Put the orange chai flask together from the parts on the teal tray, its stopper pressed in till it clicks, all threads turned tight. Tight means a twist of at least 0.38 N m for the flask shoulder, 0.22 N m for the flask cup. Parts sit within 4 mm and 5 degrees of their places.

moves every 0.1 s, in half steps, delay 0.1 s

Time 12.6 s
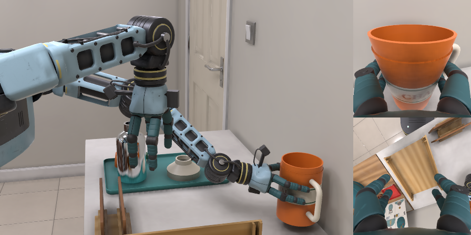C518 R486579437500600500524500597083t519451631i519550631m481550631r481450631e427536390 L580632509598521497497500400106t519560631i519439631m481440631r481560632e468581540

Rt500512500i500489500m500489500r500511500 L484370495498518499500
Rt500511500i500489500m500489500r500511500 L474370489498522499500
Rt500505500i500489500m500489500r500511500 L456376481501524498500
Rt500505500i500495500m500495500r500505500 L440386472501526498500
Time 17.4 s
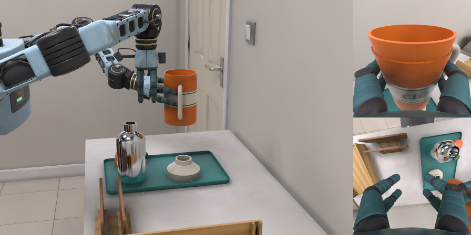C518 R477579543499600501492499600046t519469631i519532631m481531631r481469631e436537481 L499592596595522477476501403106t519560631i519439631m481440631r481560632e406549667

B496549532
B495555536
B495559539
B495561541
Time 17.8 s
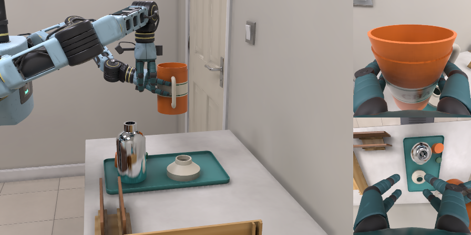C518 R474579571500600500485500599046t519469631i519532631m481531631r481469631e439537508 L492592625596521484484500401106t519560631i519439631m481440631r481560632e392549691

B494561541
B494559539
B495555536
B496549532
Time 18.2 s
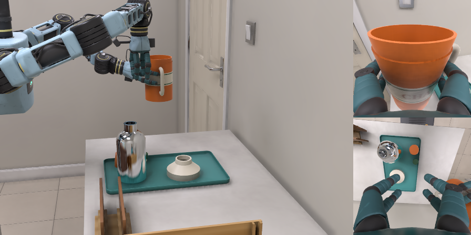C518 R465579615500600500472500596046t519469631i519532631m481531631r481469631e439537544 L476592671598521497497500400106t519560631i519439631m481440631r481560632e370549720

B497540527
B498530521
B499519513
B500509505
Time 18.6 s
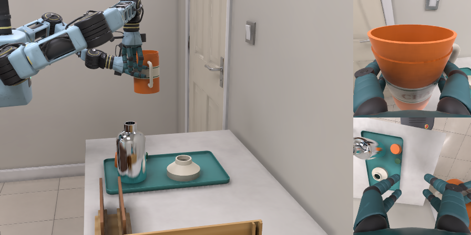C518 R456579642500600499464501593046t519469631i519532631m481531631r481469631e436537568 L463592699598521505505500400106t519560631i519439631m481440631r481560632e354549738

hold
hold
hold
hold
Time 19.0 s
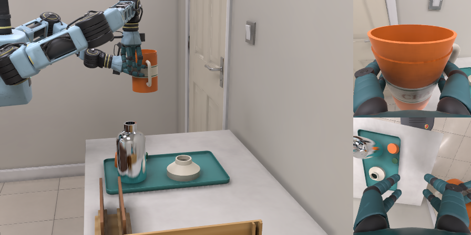C518 R456579644500600500463500593046t519469631i519532631m481531631r481469631e436537571 L461592701598521506506500400106t519560631i519439631m481440631r481560632e352549740

hold
hold
hold
hold
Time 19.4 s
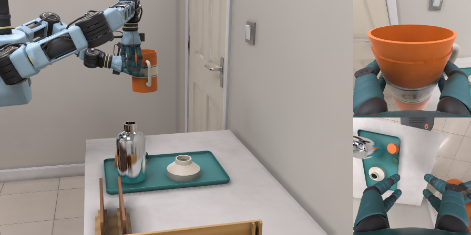C518 R456579645500600500463500593046t519469631i519532631m481531631r481469631e436537572 L461592701598521506506500400106t519560631i519439631m481440631r481560632e352549740

R498504480500498500500 L491498483500502500500
R500508461500494500500 L480498467500504500500
R503516432500488500500 L468496444500506500500
R503520407500482500500 L459496423500510500500
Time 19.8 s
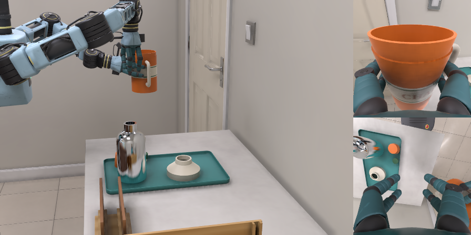C518 R456580642500600500462500593046t519469631i519532631m481531631r481469631e436537569 L460592699598521505505500400106t519560631i519439631m481440631r481560632e352549740

R504526386500474500500e495522397 L450496403500514500500
R506530376500468500500e487526388 L444498393500518500500
R507532370500462500500e479532386 L440500388501522498500
R505532369499460502500e471534391 L440502388501524498500
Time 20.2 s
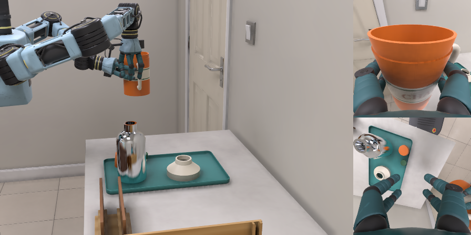C518 R457584625500600500450500587046t519469631i519532631m481531631r481469631e436541552 L453592684598521498498500400106t519560631i519439631m481440631r481560632e354549739

R505534369497460501500 L439510390500524500500
R505534369497460501500 L441518391500526500500
R506536371497460501500 L442536397498526499500
R506538376497464501500 L447552404498526499500
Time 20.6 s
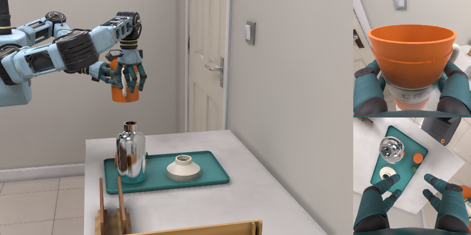C518 R459590603501600501431500572046t519469631i519532631m481531631r481469631e430547532 L443594665596521484484500401106t519560631i519439631m481440631r481560632e361549736

R504544391497470501500 L454574417500526500500
R503548411497476501500 L460590430500526500500
R501546438497482501500 L469606450500526500500
R501542463 L476616465500524500500
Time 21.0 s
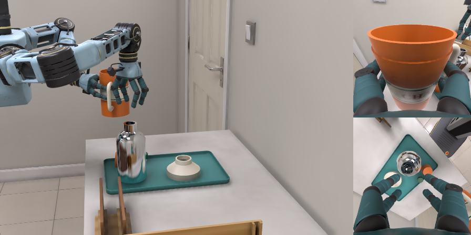C518 R460597583500600501418500558046t519469631i519532631m481531631r481469631e420555518 L435605649593521470469500405106t519560631i519439631m481440631r481560632e370557732

R498528483498494499500 L485618482500522500500
R498516496 L488616493499520502500e508564486
R496506500 L494604499499516502500e502560489
R497502501500500500500 L495588501500512500500e489560498
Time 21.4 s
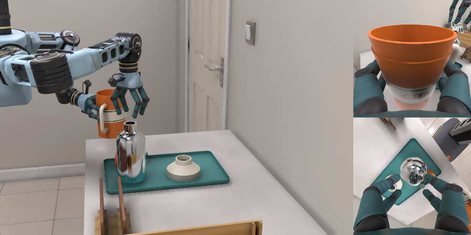C518 R460603578500600500415500553046t519469631i519532631m481531631r481469631e417557515 L432625644588521458457500410106t519560631i519439631m481440631r481560632e374570729

L496566502e482556503
L497548505e479548504
L497534505e486534501
L498526503e487526502
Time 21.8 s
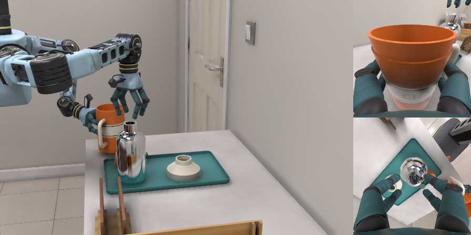C518 R461603578500600500415500553046t519469631i519532631m481531631r481469631e417558515 L432637643586520453452500412106t519560631i519439631m481440631r481560632e372580728

L497516501e490518501
L497508501
hold
hold
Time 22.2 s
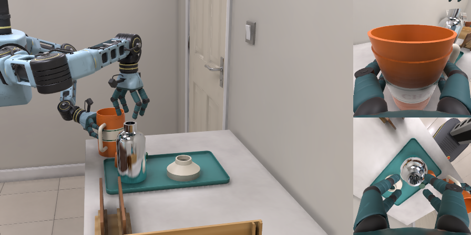C518 R461603578500600500415500553046t519469631i519532631m481531631r481469631e417557515 L432642644586521453452500412106t519560631i519439631m481440631r481560632e370584728

R497498501
hold
R496498502 L497500501500500500500t500470503m500550499r500453500
R497496505
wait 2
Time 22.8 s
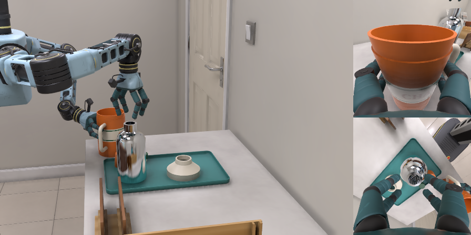C518 R460603578500600500415500553046t519469631i519532631m481531631r481469631e418557515 L432642644586521453452500412106t519560631i519439631m481440631r481560632e370584728

hold
R496510507
R493520512
R493536512
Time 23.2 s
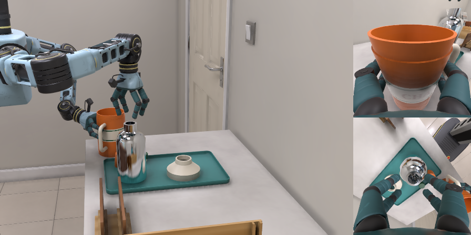C518 R460604579500600500415500553046t519469631i519532631m481531631r481469631e418557516 L432642644586521453452500412106t519560631i519439631m481440631r481560632e370584728

R495544509
R496544502
R497538501t500505500i500495500m500495500r500505500
R497530501
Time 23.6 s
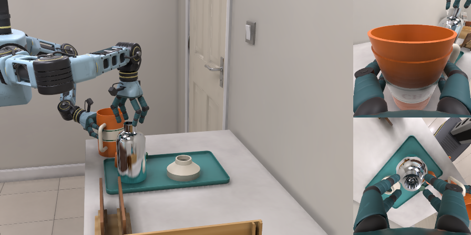C518 R460611580500600500415500553046t519469631i519531631m481531631r481469631e418559516 L432642644586521453452500412106t519560631i519439631m481440631r481560632e370584728

R497524501t500505500i500495500
R497516501t500506500i500495500m500495500r500505500
Rt500506500i500495500
Rt500506500i500495500m500496500r500504500
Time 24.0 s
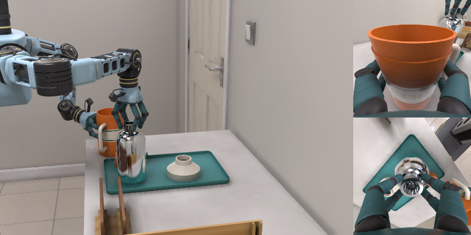C518 R460616580500600500415500553033t519476631i519525631m481525631r481475631e418560516 L432642644586521453452500412106t519560631i519439631m481440631r481560632e370584728

Rt500500499i500495500m500496500r500504500
Ri500499500m500496500r500504500
R497496501t500499500m500496501r500504501
R497486501m500496500r500499500
R497470501m500498500r500499500
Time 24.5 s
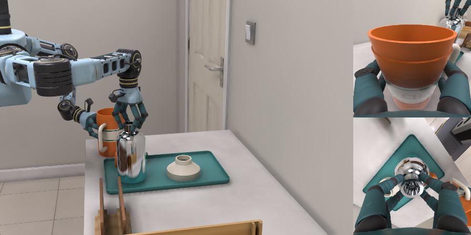C518 R460616580500600500415500553030t519477631i519523631m481521631r481478631e418560516 L432642644586521453452500412106t519560631i519439631m481440631r481560632e370584728

R497448501500498500500t500508497i500486495m500487495r500514495
R498426503500494500500t500517494i500473489m500475489r500527489e502480504
R496400507500488500500t500521491i500469485m500470485r500531485e509470512
R492382514500484500500t500516493i500476488m500477487r500524487e511462516
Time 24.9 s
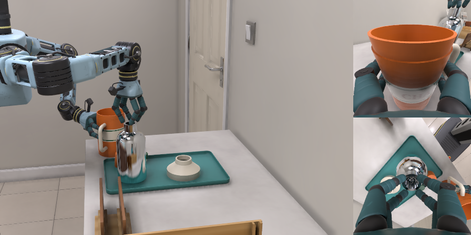C518 R460610580500600500415500553020t519481630i519517630m481514630r481484630e418558516 L432642644586521453452500412106t519560631i519439631m481440631r481560632e370584728

R486374529500480500500t500495505i500509507m500506505r500495505
R479376543500476500500t500495505i500509508m500505505
R472386564499474502500t500497504i500507506m500503504r500497504
R463398583499472502500t500502501i500501503m500499502r500501502
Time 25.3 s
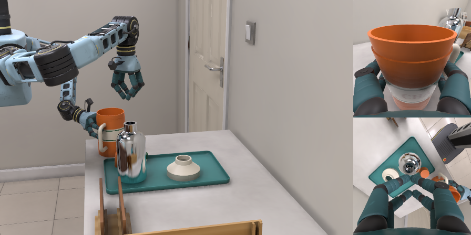C518 R458588584501600501410500543003t519488630i519507628m481508629r481491629e421552520 L432642644586521453452500412106t519560631i519439631m481440631r481560632e370584728

R456418602499470502500t500505500i500497501m500497501r500503501
R452436613500468500500t500505500i500496500m500496500r500504500e540446586
R448454620500468500500t500505500i500496500m500496500r500504500e536448593
R446464624500468500500t500505500e531452597
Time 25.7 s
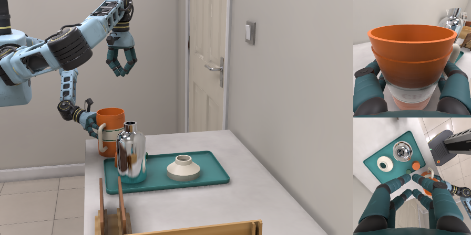C518 R453574597500600500404500529001t519490631i519507631m481507631r481492631e428543532 L432642644586521453452500412106t519560631i519439631m481440631r481560632e370584728

R445470625500470500500t500508496i500487494m500487494r500513494e527460604
R444472627502472501500t500511495i500482491m500482491r500518491e521464610
R444474627503474499500t500504498i500492497m500492497r500508497e513466612
R446478624503476499500t500502499i500494498m500494498r500506498e505470610
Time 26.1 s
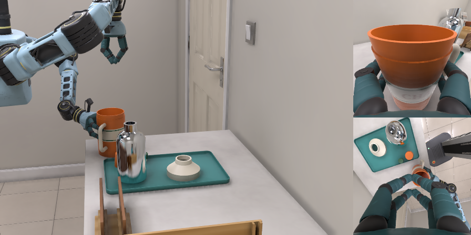C518 R443567621500600499400500508000t519494631i519505631m481505631r481494631e433535549 L432642644586521453452500412106t519560631i519439631m481440631r481560632e370584728

R454496605503478499500i500495497r500506497e503484594
R463518583502484501500m500494497r500506497e503498574
R478536550502488501500i500495497e506510541
R489540523m500495497
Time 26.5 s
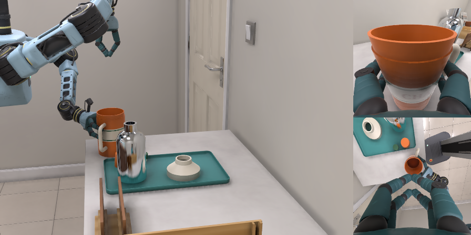C518 R435565640500600499400500495000t519493631i519505631m481506632r481494632e433531566 L432642644586521453452500412106t519561631i519439631m481440631r481560632e370584728

R496530507503496499500t500502499i500495498r500506497
hold
hold
Rr500505498
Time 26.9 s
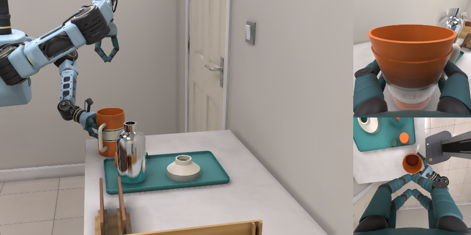C518 R434570643500600500400500492000t519493631i519506631m481506631r481494631e434533568 L432642644586521453452500412106t519560631i519439631m481440631r481560632e370584728

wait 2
Rm500495498
R498500496
Ri500496498m500496498r500504498
hold
R499500497
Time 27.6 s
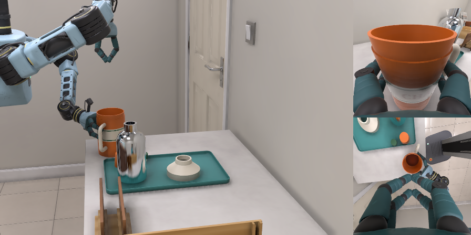C518 R433571643500600500400500492000t519493631i519505631m481506631r481494631e434533568 L432642644586521453452500412106t519560631i519439631m481440631r481560632e370584728

Rt500502499
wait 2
R504506486t500499499i500499498m500499498r500501498
R509512468t500489501i500511501m500511501r500489501
R520520447t500478501i500524501m500524501r500476501
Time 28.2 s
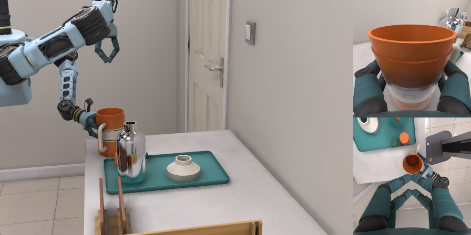C518 R434571641500600500400500492000t519491630i519506630m481507631r481493631e434533567 L431642644586521453452500412106t519561631i519439631m481440631r481560632e370584728

R527526426t500477500i500526500m500526500r500474500
R535534409r500482499e499530414
R539540398i500509499m500509499r500492499e492532403
R542542393t500499500i500503500m500503500
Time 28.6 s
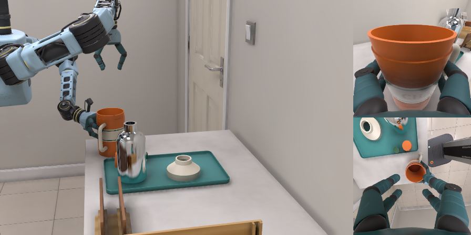C518 R438575631501600501400501492044t519469631i519530631m481530631r481469631e435537556 L431642644586521453452500412106t519560631i519439631m481440631r481560632e370584728

R543542391
R543542391m500499500
R543542391r500501500
R541542390
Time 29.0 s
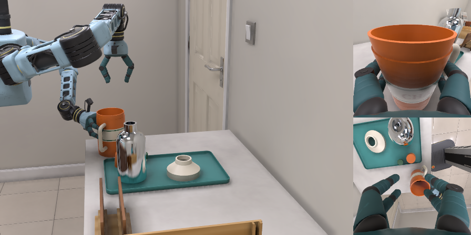C518 R447584610500600501400500492049t519468631i519533631m481533631r481467631e432544539 L431642644586521453452500412106t519560631i519439631m481440631r481560632e370584729

R542544393t500501500i500499500m500499500e458536425
R540546396r500501500e454532429
R539550402
R532552417
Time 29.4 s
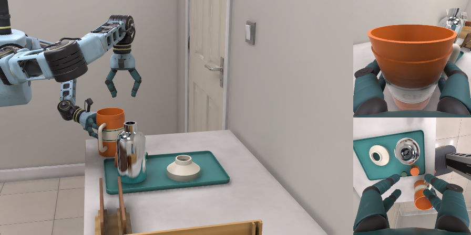C518 R455592592500600501400500492047t519468631i519532631m481532631r481468631e425551524 L431642644586521453452500412106t519560631i519439631m481440631r481560632e370584728

R525552434
R515546458
R508538475
R502526489
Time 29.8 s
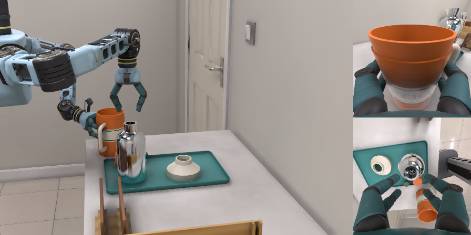C518 R459601581500600501400500492047t519468631i519532631m481532631r481468631e419556517 L432642644586521453452500412106t519560631i519439631m481440631r481560632e370584729

R500514496
R498506499
hold
hold
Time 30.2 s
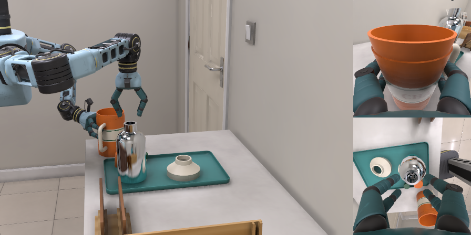C518 R460603580500600500400500492047t519468631i519532631m481532631r481468631e418558516 L432642644586521453452500412106t519560631i519439631m481440631r481560632e370584729

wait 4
R498498503
hold
hold
hold
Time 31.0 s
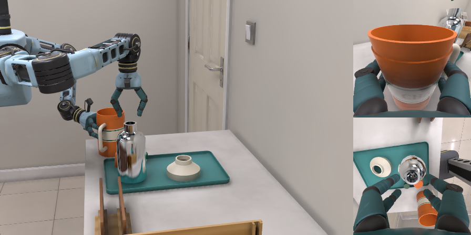C518 R460603580500600500400500492047t519468631i519532631m481532631r481468631e418558516 L432642644586521453452500412106t519560631i519439631m481440631r481560632e370584729

hold
R498516499
R499534497
R498550499
R498552499t500505500i500495500m500495500r500505500
